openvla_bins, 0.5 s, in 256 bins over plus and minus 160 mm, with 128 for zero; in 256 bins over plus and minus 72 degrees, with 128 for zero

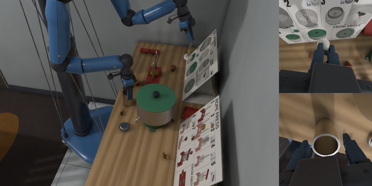R -67 -2 1401, 0 71 71, 32 67 -67, 76. L 291 -308 1405, 35 77 53, -44 64 -63, 13. Base. Camera 1083, 0 -70 -71

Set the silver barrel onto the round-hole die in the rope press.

128 132 132 128 128 128 97 128 128 128 128 128 128 0 128 128 128
